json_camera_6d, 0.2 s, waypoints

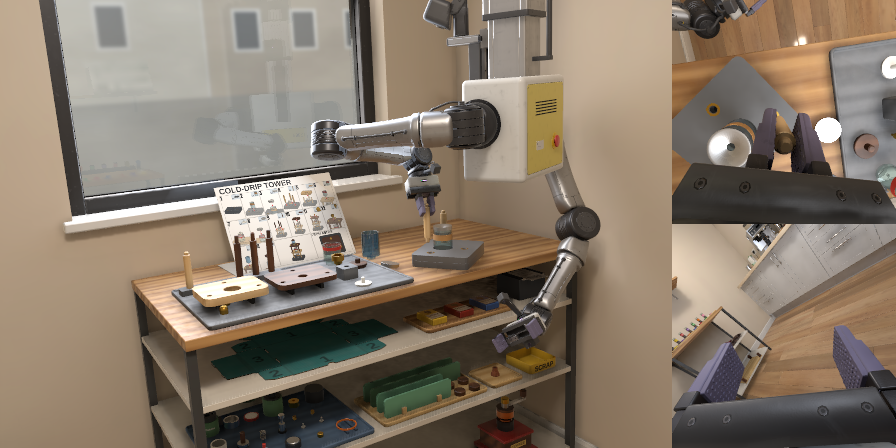R 467 297 1661, -57 16 -81, -68 46 57, 94. L 273 -40 1910, 14 94 -30, -98 10 -15, 19. Base. Camera 1344, -6 -98 -21
{"right": {"position": [0.467, 0.297, 1.661], "rotation": [-0.461, -0.874, 0.152, -0.683, 0.459, 0.568], "gripper": 0.094}, "left": {"position": [0.273, -0.040, 1.910], "rotation": [0.110, -0.320, -0.941, -0.984, 0.097, -0.148], "gripper": 0.019}, "base": [0.000, 0.000, 0.000]}

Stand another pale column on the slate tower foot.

{"right": {"position": [0.467, 0.297, 1.660], "rotation": [-0.456, -0.877, 0.154, -0.688, 0.456, 0.564], "gripper": 0.094}, "left": {"position": [0.282, -0.025, 1.914], "rotation": [0.120, -0.326, -0.938, -0.981, 0.108, -0.163], "gripper": 0.000}, "base": [-0.001, 0.000, 0.000]}
